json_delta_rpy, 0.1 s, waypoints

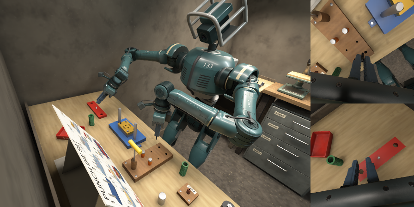R 513 -340 99, 56 -27 -79, -44 -90 0, 18. L 428 83 127, 1 0 -100, -78 -62 0, 8. Base. Camera 832 463 594, -60 -62 -50, -76 64 11

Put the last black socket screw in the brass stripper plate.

{"right": {"position": {"x": -0.1, "y": 0.9, "z": 0.2}}, "left": {"position": {"x": -11.1, "y": -49.9, "z": 7.0}, "rotation": {"roll": 0.0, "pitch": 0.0, "yaw": 7.5}, "grip": 0.00}, "base": {"forward": -0.1, "left": 0.2, "turn_left": 0.0}}
